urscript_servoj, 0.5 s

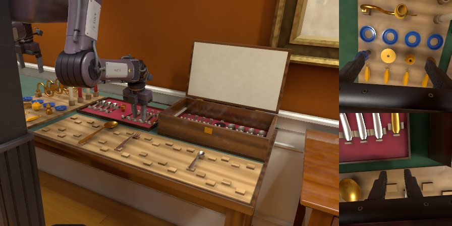R joints -25 8 -6 109 -9 -73 18, 345 -200 71, 17 0 -99, 1 -100 0, 30. L joints -27 -4 18 131 37 -97 -53, 295 363 205, 14 5 -99, 3 -100 -5, 110. Torso joints 918. Base. Camera -552 -771 495, 84 41 -36, 45 -89 5
servoj([-0.4419, 0.1319, -0.1071, 1.9036, -0.1626, -1.2778, 0.3074]) # right
rq_move(184) # right
servoj([-0.4632, -0.0671, 0.3111, 2.2829, 0.6504, -1.6930, -0.9168]) # left
rq_move(0) # left
set_torso([0.918])
set_base([0.000, 0.000, 0.0000])

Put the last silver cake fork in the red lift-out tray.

servoj([-0.7966, 0.1490, -0.0156, 2.1033, -0.1972, -1.1627, 0.2987]) # right
servoj([-0.4618, -0.0646, 0.3095, 2.2810, 0.6501, -1.6934, -0.9142]) # left
